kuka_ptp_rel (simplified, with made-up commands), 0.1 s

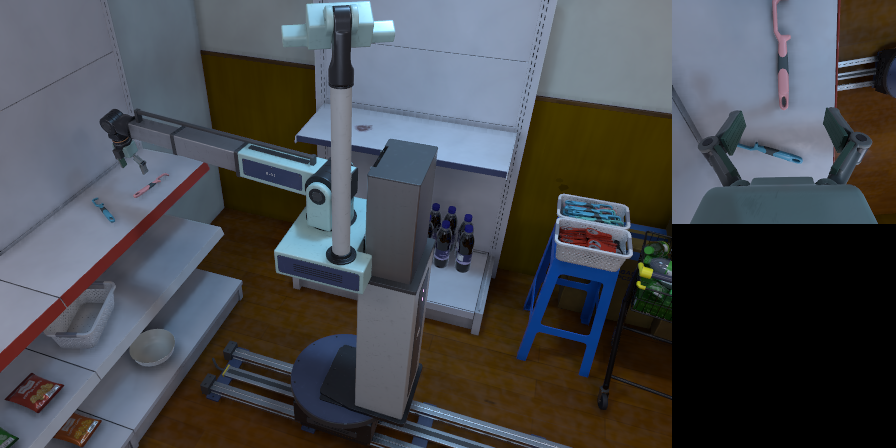R joints 6 91 241 174 -10 -91 90, 916 -129 474, -2 -18 -98, -99 11 0, 96. Torso joints 658. Base. Camera -473 1345 1621, 28 -75 -60, -94 -35 -1

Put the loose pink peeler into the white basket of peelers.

PTP_REL {A1 0.68, A2 -0.87, A3 -0.1, A4 0.2, A5 0.00, A6 0.96, A7 -0.51}
